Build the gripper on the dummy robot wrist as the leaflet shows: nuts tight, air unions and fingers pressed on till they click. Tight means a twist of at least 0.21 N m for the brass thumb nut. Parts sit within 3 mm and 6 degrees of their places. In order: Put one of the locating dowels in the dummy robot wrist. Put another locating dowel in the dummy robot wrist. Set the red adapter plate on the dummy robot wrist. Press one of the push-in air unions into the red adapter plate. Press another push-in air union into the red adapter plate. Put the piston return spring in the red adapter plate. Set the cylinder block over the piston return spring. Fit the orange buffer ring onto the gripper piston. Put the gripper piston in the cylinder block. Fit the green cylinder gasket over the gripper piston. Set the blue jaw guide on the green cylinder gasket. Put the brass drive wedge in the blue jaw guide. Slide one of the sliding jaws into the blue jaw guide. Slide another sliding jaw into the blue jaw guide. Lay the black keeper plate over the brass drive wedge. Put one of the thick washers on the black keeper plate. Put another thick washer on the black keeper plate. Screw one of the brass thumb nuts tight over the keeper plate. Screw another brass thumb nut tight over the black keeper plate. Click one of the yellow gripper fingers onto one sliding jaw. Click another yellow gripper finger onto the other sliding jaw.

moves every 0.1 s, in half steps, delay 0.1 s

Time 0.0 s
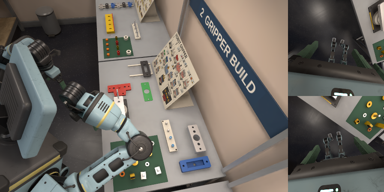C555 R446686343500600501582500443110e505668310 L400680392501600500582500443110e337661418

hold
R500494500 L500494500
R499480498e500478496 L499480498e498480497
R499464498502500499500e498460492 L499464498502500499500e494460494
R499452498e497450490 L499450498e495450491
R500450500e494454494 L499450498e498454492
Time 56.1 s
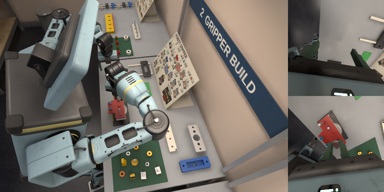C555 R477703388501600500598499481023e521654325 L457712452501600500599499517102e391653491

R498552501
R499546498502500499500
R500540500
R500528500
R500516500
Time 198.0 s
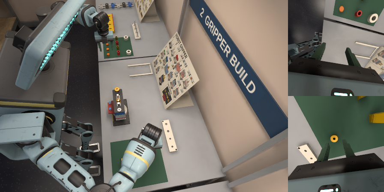C555 R519732325499600500401499488042e476667263 L449702485501600500598499517064e380657520

hold
R500500500
hold
R500502500
R500510500
R499520503501500497500
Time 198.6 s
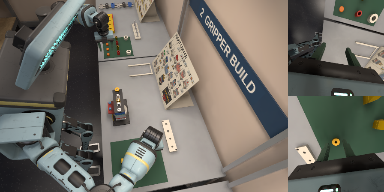C555 R520734324500600500401500484042e476668262 L449702485501600500598499517064e380657520

R499526503
R500524500
R500514500
hold
hold
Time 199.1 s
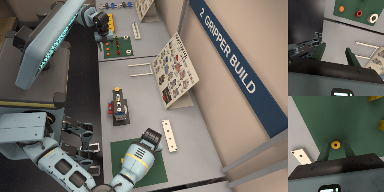C555 R520739324501600500401501483042e476670263 L449702485501600500599499517064e380657520

R500500500500500500460
R500500500500500500460
R500500500500500500460
hold
R500498500
R500482500
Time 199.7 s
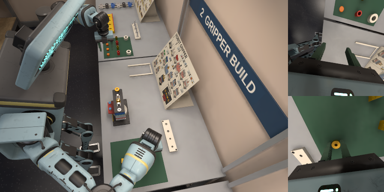C555 R520739324501600500401501483027e476670263 L449702485501600500598499517064e380657520

R502464499
R502452499
R500452500
R500468500
hold
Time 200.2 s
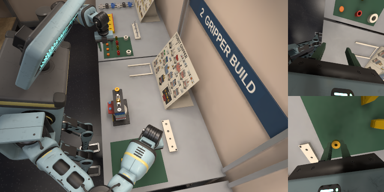C555 R520729324501600500401501483027e475667262 L449702485501600500598499517064e380657520

hold
hold
R487486517500480500500
R473470532500458500500
R462456546500440500500
R457452553499432503500e516476519
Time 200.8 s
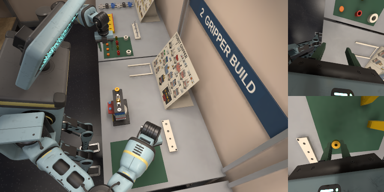C555 R518725327501600500405501469027e476665262 L449702485501600500598499517064e380657520

R454448555499428503500e519472524
R454450555501426502500e518476527
R454450555501426502500e519478528
R454448555500428500500
R454448555500428500500
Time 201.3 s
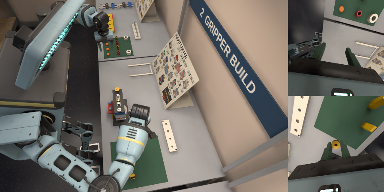C555 R505712342500600500446500416027e481659269 L449702485501600500598499517064e380657520

R454448555501426502500
R454454555501426502500
R454460555500428500500
R454474555500428500500e520482553
R454488555500428500500e518488554
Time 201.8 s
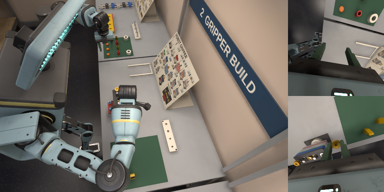C555 R492699357501600500513500401027e487654281 L449702485501600500598499517064e380658520

R454496555501426502500e517496560
R455500554501428502500e515500554
R463508543500444500500
R473516530500462500500
R488518514500480500500
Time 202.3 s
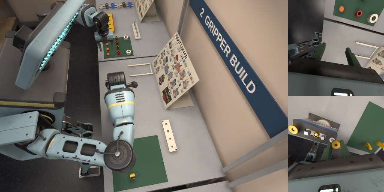C555 R480698371501600500570500428027e491652295 L449702485501600500598499517064e380657520

R498514504
hold
R500502500501500502500
R500500500
R500500500500500500500
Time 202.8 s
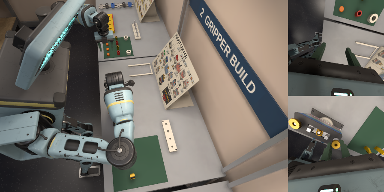C555 R479701373500600500576500435027e491654297 L449702485501600500599499517064e380657520

hold
R500502500
R502506499498500501500
R502508499497500502500
R500508500
R497508499
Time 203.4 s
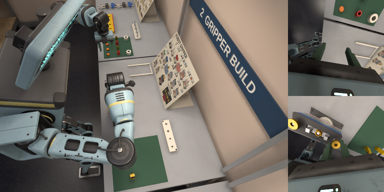C555 R479702373499600499576500435027e491655298 L449702485501600500598499517064e380657520

R497508499
R500506500
R500504500
R500502500
hold
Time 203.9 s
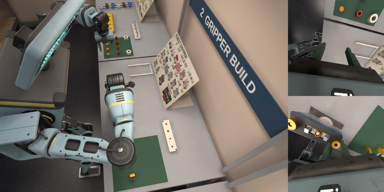C555 R479704373499600499576500435027e492656298 L449702485501600500598499517064e380657520

hold
R500502500501546497500
R503502501502594496500
R503502501502610496500
R503502501501612497500e499490498
R502502499501614497500
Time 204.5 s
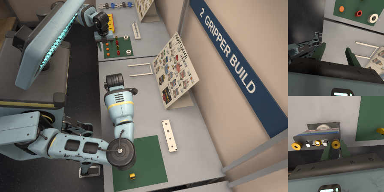C555 R479704373500600500522500402027e491656297 L449702485501600500598499517064e380657520

R502502499499614498500
R502502499500612500500e499490503
R502502499500612500500
R502502499499610498500
R502502499499610498500
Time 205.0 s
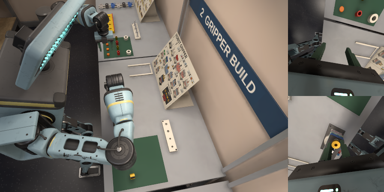C555 R479704373500600500426500433027e491653297 L449702485501600500598499517064e380658520

R502502499500612500500e499490498
R502500499502612499500
R502500499499612498500
R502500499499612498500
R502500499499612498500e499488498
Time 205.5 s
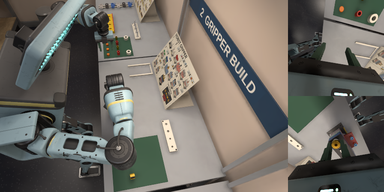C555 R479704373500600500405500531027e491651297 L449702485501600500598499517064e380658520

R501500497501612497500
R501500497499612498500
R501500497500612500500e498486504
R501500497500612500500
R501500497499612498500
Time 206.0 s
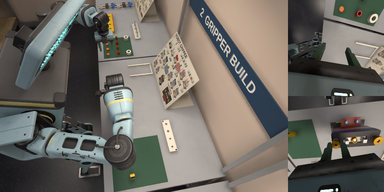C555 R479704373501600501479499598027e491648297 L449702485501600500598499517064e380658520

R501500497499612498500
R501500497500610500500e497484499
R501500497500610500500
R501500497500604500500
R502500499500566500500
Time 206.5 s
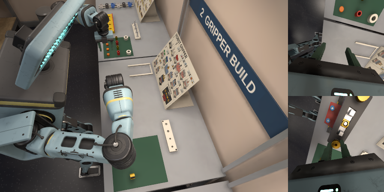C555 R479704373501600501574499568027e490645297 L449702485501600500598499517064e380657520

R502500499500524500514
R502500499499504498505
hold
hold
hold
hold
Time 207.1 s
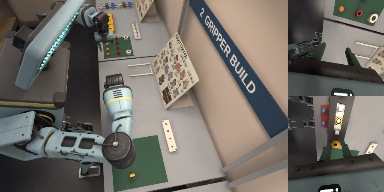C555 R479704373501600500586499552032e490644297 L449702485501600500599499517064e380657520

R500500500501452502500
R500500500501406502500
R500500500500390500500
R500500500499388498500e501506502
R498500501498386501500
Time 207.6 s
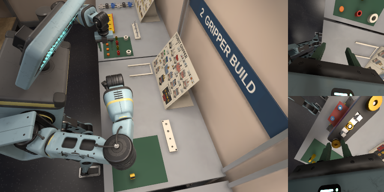C555 R479704373501600500536499593032e491647297 L449702485501600500599499517064e380657520

R498500501498388501500
R500502500500388500500
R500500500500388500500e501506497
R500500500500388500500
R500500500500388500500
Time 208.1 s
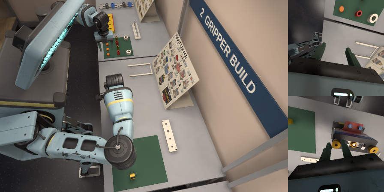C555 R479704373501600500437501577032e491649297 L449702485501600500598499517064e380657520

R500500500500388500500
R500500500500388500500
R500500500498386501500e502506499
R500500500498386501500
R500500500500388500500
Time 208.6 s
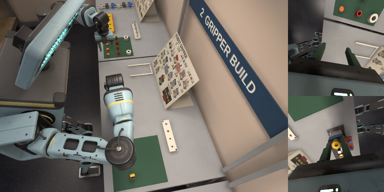C555 R479704373501600500402501482032e491652297 L449702485501600500599499517064e380657520

R500500500500388500500
R499500498498388501500e500502500
R500500500498388501500
R501500502500388500500
R500502500500388500500
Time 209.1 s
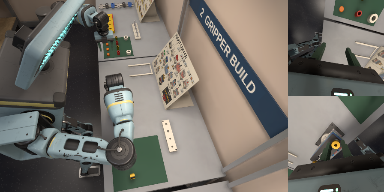C555 R479704373501600500467500406032e491653297 L449702485501600500598499517064e380657520

R500500500500388500500
R500500500498388501500e501502502
R500500500498388501500
R500500500500388500500
R500500500500388500500
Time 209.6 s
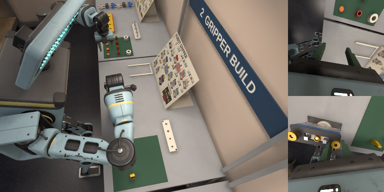C555 R479704373501600500566499425032e491656297 L449702485501600500599499517064e380657520

R500500500498396501500
R500500500498434501500
R500500500500476500468
hold
hold
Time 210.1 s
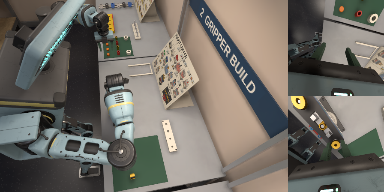C555 R479704373501600500597499476027e492657297 L449702485501600500598499517064e380657520

hold
R500500500500508500500
R500500500500546500500e500492500
R500500500500588500500
R500500500500608500500
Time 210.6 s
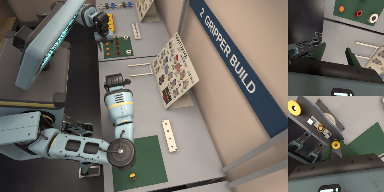C555 R479704373501600500589499454027e492657297 L449702485501600500598499517064e380658520

R500500500500612500500e499490498
R502500499502614499500
R502500499502614499500
R502500499500612500500
R502500499500612500500e500490500
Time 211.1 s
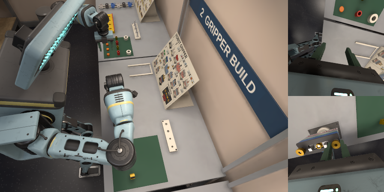C555 R479704373501600500504500400027e491655297 L449702485501600500598499517064e380657520

R502500499499612498500
R502500499499612498500
R502500499500614500500
R502500499500614500500e499488498
R502500499499612498500
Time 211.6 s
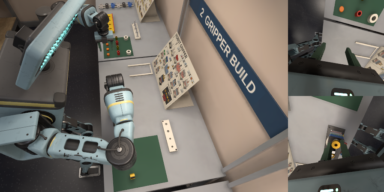C555 R479704373500600500415500448027e491654297 L449702485501600500598499517064e380658520

R502500499499612498500
R502500499501612497500
R502500499501612497500e498488501
R502500499500612500500
R501500497499612498500
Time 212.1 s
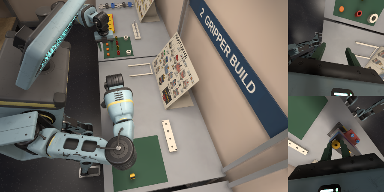C555 R479704373500600500412500548027e491651297 L449702485501600500598499517064e380658520

R501500497499614498500e498486501
R501500497500614500500
R502500499499612498500
R502500499499612498500
R502500499500612500500e498486497
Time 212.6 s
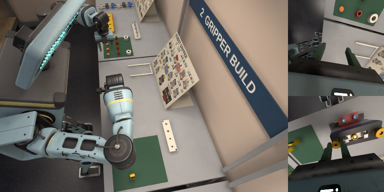C555 R479704373501600500499500600027e491649297 L449702485501600500598499517064e380658520

R501500497499612498500
R501500497499612498500
R502500499500606500500
R502500499500566500500
R502500499499524498515
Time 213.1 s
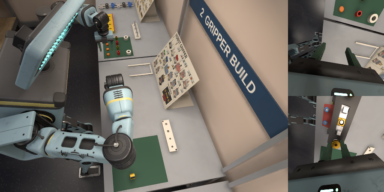C555 R479704373500600500583499555027e490646297 L449702485501600500598499517064e380657520

R502500499499504498505
R500500500500498500500
hold
hold
hold
R500500500500454500500e500498500
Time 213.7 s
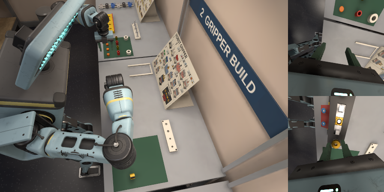C555 R479704373501600500585499552032e490646297 L449702485501600500599499517064e380657520

R500500500500406500500
R500500500500388500500
R500500500500388500500
R499502498498388501500
R500500500498388501500e501506502
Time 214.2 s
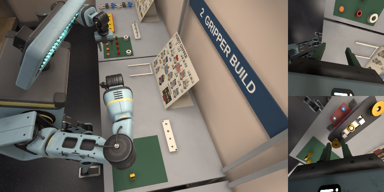C555 R479704373501600500526499597032e491648297 L449702485501600500598499517064e380658520

R500500500500388500500
R500500500500388500500
R500502500500388500500
R501500502500388500500e501504497
R500500500500388500500
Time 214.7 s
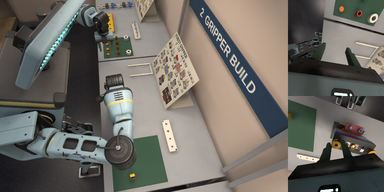C555 R479704373501600500429501570032e491651297 L449702485501600500598499517064e380658520

R500500500500388500500
R499500498498386501500
R500500500498386501500
R501500502500388500500e500504500
R500500500500388500500
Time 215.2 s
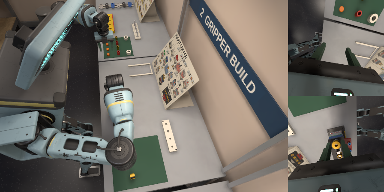C555 R479704373501600500404501472032e491653297 L449702485501600500598499517064e380657520

R499500498500388500500
R500502500498388501500
R500500500498388501500
R498498501500388500500e500502500
R500500500500388500500
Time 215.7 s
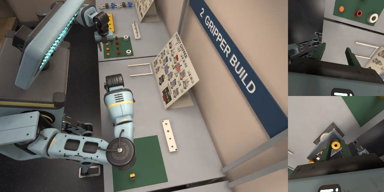C555 R479704373501600500477500403032e491655297 L449702485501600500598499517064e380657520

R500500500500388500500
R500500500498388501500
R500500500498388501500
R500500500500386500500e501502502
R500500500500394500500
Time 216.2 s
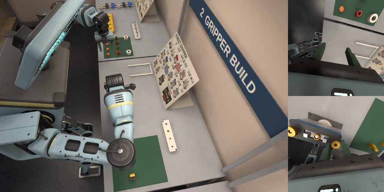C555 R479704373501600500573499432032e491657297 L449702485501600500598499517064e380657520

R500500500500434500500
R500498500500478500468
R500500500
hold
R500500500500500500500
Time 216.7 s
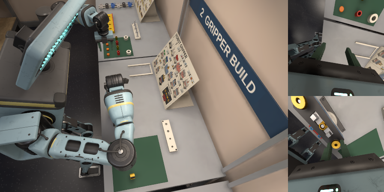C555 R479704373501600500597499476027e492657297 L449702485501600500598499517064e380658520

R500500500500508500500
R500500500500546500500
R500500500500588500500
R500500500500608500500e499490498
R500502500500612500500
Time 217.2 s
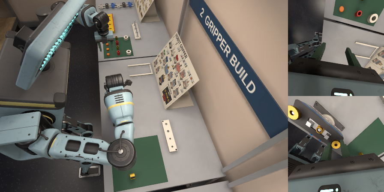C555 R479704373501600500584499445027e492657297 L449702485501600500598499517064e380658520

R502502499500614500500
R502502499500614500500
R502502499500612500500e499490498
R502502499500612500500
R502502499502612499500
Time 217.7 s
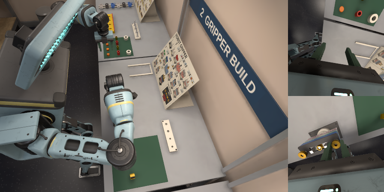C555 R479704373500600500493500400027e491655297 L449702485501600500598499517064e380657520

R502502499501612497500
R502502499499614498500e500490500
R502502499500614500500
R502502499500612500500
R501502497500612500500e499490498
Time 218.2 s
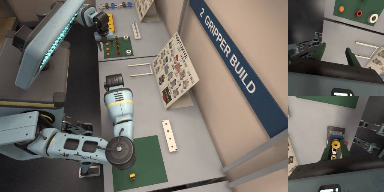C555 R479704373501600500410501457027e491653297 L449702485501600500598499517064e380657520

R501502497499612498500
R501502497499614498500
R501502497499612498500
R501502497501612497500e499488498
R501502497499612498500
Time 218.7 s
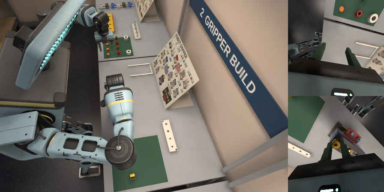C555 R479704373500600500418500557027e491651297 L449702485501600500598499517064e380658520

R501502497500614500500
R501502497500612500500
R501502497500612500500e497486499
R501502497500612500500
R501502497500612500500
